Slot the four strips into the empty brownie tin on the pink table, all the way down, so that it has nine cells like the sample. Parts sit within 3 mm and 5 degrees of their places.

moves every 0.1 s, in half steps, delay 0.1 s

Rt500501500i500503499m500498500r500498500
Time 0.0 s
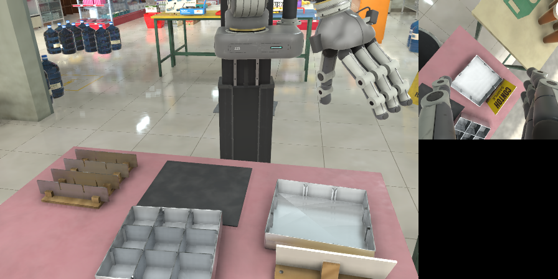C527 R573563419531594489538477410152t500408676i530590678m500590678r470590678e538443508

Rt500491495i500513494m500500499r500500499
Rt500506503m500487505r500487505
Rt500520507i500513493m500487504r500487504
Rt500520508i500512493m500487504r500487504
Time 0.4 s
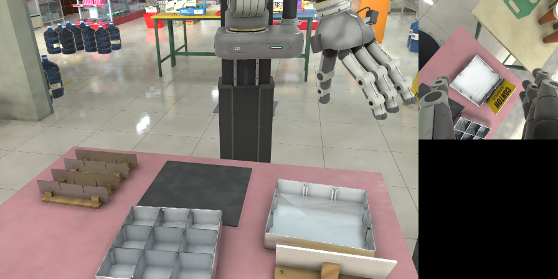C527 R573563419531594489538477410146t500411678i530603672m500581681r470581681e538443508

Rt500520506i500512492m500486503r500486503
Rt500521505i500512492m500486503r500486503
Rt500518504i500510492m500486502r500486502
Rt500515503i500507495m500486502r500486502
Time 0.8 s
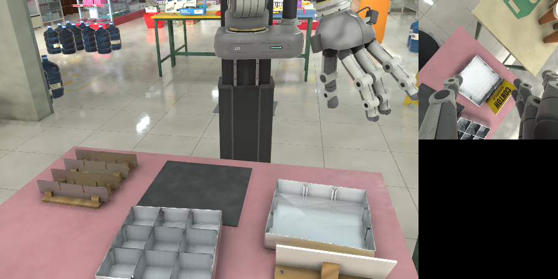C527 R573563419531594489538477410106t500436685i530617663m500564685r470564685e538443508

Rt500510501m500486501r500486501
Rm500486501r500486501
Rt500505500m500486500r500486500
Rt500505500m500486500r500486500
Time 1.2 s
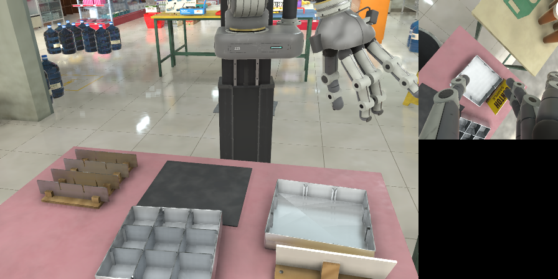C527 R573563419531594489538477410079t500445686i530621660m500548686r470548686e538443508

Rt500505499i500500499m500489499r500486499
R494500501500504500500t500505500m500492499r500487499
R484500502500508500500t500505499i500500499m500495498r500487498
R467500505502518498500t500506499i500501500m500495499r500487498
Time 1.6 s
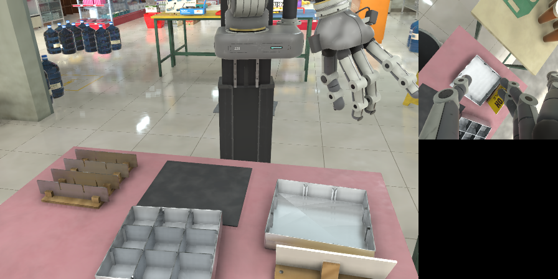C527 R572563419531594488535477409062t500451686i530621660m500536685r470531685e538443509

R449500507502530496500t500506499i500500501m500496498r500487497
R429500509505540492500t500507499i500500501m500495499r500487497
R410500511505548486500t500508498i500499500m500496498r500487496
R394502511504554478500t500508498i500502498m500496498r500487496
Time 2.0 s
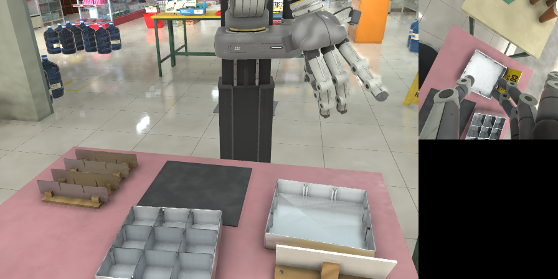C527 R559562420532593483511478403051t500457684i530621660m500531683r470517682e535441512

R388500513501556472500t500507497i500504496m500497498r500488495
R386498514497556470500t500507497i500505496m500497498r500488495
R386496514493556467500t500507497m500496498r500488494
R384494516487556469500t500508496i500504496m500496498r500488494
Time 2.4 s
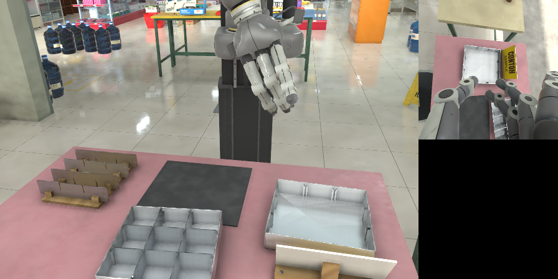C527 R532562422541584464459482411035t500467681i530621660m500526680r470500675e520438519

R382494516485558470500t500508496i500504497m500497498r500489494
R381490520483558474500t500508496i500504497r500489493
R381486520482558478500i500503497r500490493
R381484522484562484500i500499501
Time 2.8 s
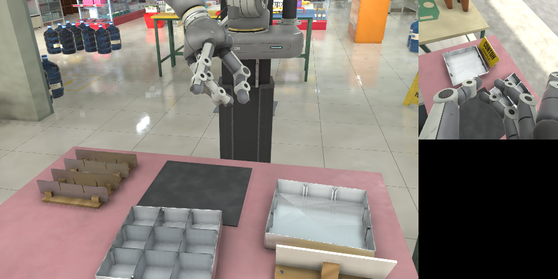C527 R505559425535570437421485440023t500476677i530624657m500523678r470487667e511436526

R381484522487564489500i500501499r500495495
R383482524493566493500r500497496
R387482524496566496500i500502498r500497496
R395482523498564498500i500502498r500498496
